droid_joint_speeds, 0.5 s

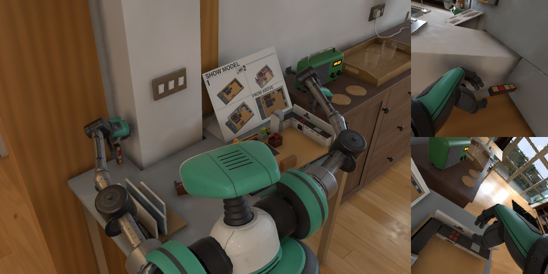R joints 132 86 -94 70 48 -96 67, 440 -742 138, 0 -2 -100, -6 -100 2, 20, tips 15 29 125, 23 65 125, 6 64 125, -10 40 66, -21 39 59. L joints 111 1 -73 26 103 -54 -87, 806 -22 125, 64 -3 -77, 3 100 -1, 29, tips 15 -25 124, 24 -69 125, 6 -69 125, -10 -40 66, -22 -39 60. Torso joints 112. Base. Camera -401 517 1070, 63 -51 -59, -63 -77 -1

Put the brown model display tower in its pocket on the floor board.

[0.00, 0.00, 0.00, 0.00, 0.00, 0.00, 0.00, 0.79, 0.000, 0.000, 0.000, 0.000, 0.000, 0.000, 0.000, 0.000, 0.000, 0.000, 0.000, 0.000, 0.000, 0.000, 0.000, -0.13, 0.06, 0.01, 0.12, -0.05, 0.08, -0.02, 0.69, 0.000, 0.000, 0.000, 0.000, 0.000, 0.000, 0.000, 0.000, 0.000, 0.000, 0.000, 0.000, 0.000, 0.000, 0.000, 0.000, 0.000, 0.000, 0.000]
